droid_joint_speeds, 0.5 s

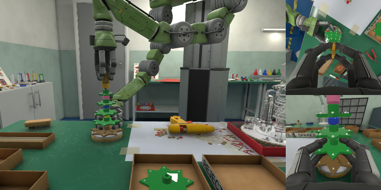R joints -1 -3 29 36 126 -60 -18, 598 -2 52, 66 75 -6, 75 -66 1, 30, tips 18 -23 147, 18 23 146, -18 23 147, -18 -23 147. L joints -21 34 36 45 116 153 29, 603 1 224, 1 0 -100, 30 95 1, 3, tips 18 10 146, 18 -8 146, -18 -10 146, -18 9 146. Torso joints 718. Base. Camera 936 532 270, -69 -70 -18, -72 70 1

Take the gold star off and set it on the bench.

[0.00, 0.03, -0.08, 0.07, -0.01, 0.01, 0.02, 0.76, 0.000, 0.000, 0.000, 0.000, 0.000, 0.000, 0.000, 0.000, -0.002, 0.000, 0.000, 0.000, 0.00, 0.00, 0.26, -0.23, -0.08, 0.10, 0.31, 1.00, 0.000, 0.000, 0.000, 0.000, 0.000, 0.000, 0.000, 0.000, 0.000, 0.000, 0.000, 0.000, 0.002, 0.000, 0.000, 0.000]
